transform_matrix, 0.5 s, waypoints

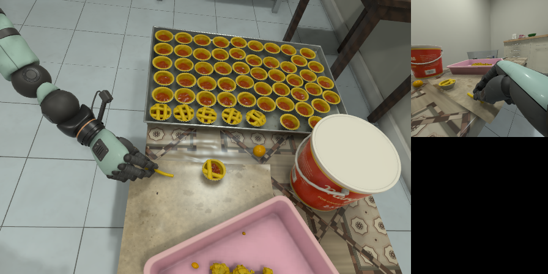R 393 -265 581, 78 -4 -63, 28 -87 40, 0, tips 14 41 125, 21 50 125, 5 50 126, -11 40 63, -27 37 57. Camera 432 -565 1169, 13 55 -83, 99 -3 13
matrix: 0.565 0.283 0.775 0.393 0.487 -0.872 -0.037 -0.265 0.666 0.399 -0.631 0.581; gripper: 0.000; thumb: 0.014 0.041 0.125; index: 0.021 0.050 0.125; middle: 0.005 0.050 0.126; ring: -0.011 0.040 0.063; little: -0.027 0.037 0.057

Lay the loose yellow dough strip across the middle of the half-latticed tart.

matrix: 0.557 0.220 0.801 0.444 0.462 -0.883 -0.079 -0.266 0.690 0.414 -0.594 0.646; thumb: 0.015 0.050 0.123; index: 0.020 0.044 0.123; middle: 0.005 0.045 0.124; ring: -0.011 0.041 0.060; little: -0.027 0.038 0.055
